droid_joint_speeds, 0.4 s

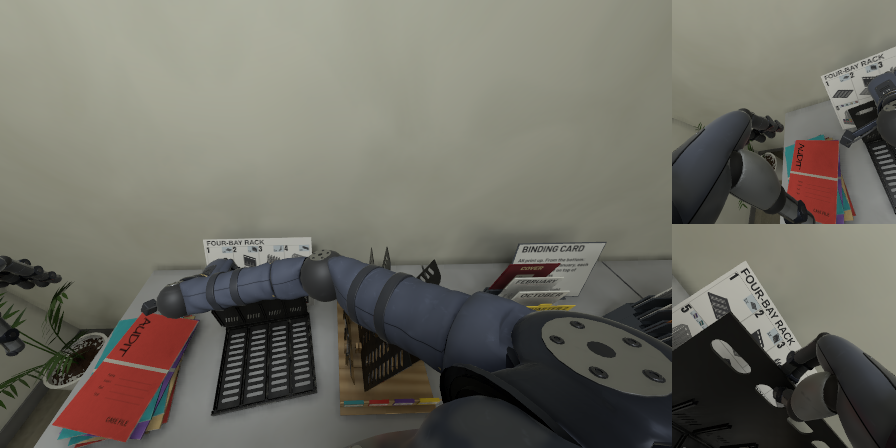R joints 63 -14 -92 53 16 -90 83, 601 84 1063, 13 -33 -94, 96 -20 20, 0, tips 15 43 122, 24 54 125, 6 54 126, -10 43 56, -22 42 51. L joints 48 65 -22 127 65 -97 43, 470 310 1328, 0 0 -100, -100 0 0, 96, tips 15 12 123, 21 -106 124, 4 -106 125, -12 -107 122, -28 -104 102. Torso joints 938. Base. Head -26 43. Camera 125 -35 1655, 66 -32 -68, -43 -90 0

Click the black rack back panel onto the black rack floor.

[-0.01, -0.03, -0.02, -0.05, -0.02, 0.01, 0.00, 1.00, 0.000, 0.000, 0.000, 0.000, 0.000, 0.000, 0.000, 0.000, 0.000, 0.000, 0.000, 0.000, 0.000, 0.000, 0.000, 0.00, 0.00, 0.00, 0.00, 0.00, 0.00, 0.00, 0.00, 0.000, 0.000, 0.000, 0.000, 0.000, 0.000, 0.000, 0.000, 0.000, 0.000, 0.000, 0.000, 0.000, 0.000, 0.000, 0.000, 0.000, 0.000, 0.000, 0.00, 0.00]
